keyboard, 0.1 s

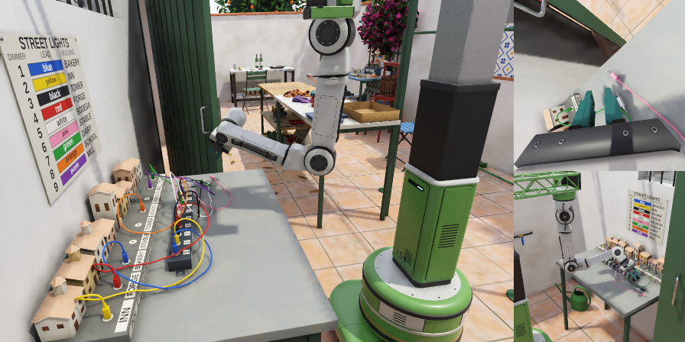R -188 427 1235, -44 73 53, 80 58 -14, 21. Base. Camera 562, -1 38 92, 100 3 0

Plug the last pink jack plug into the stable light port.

> f9 i4 q1 l4
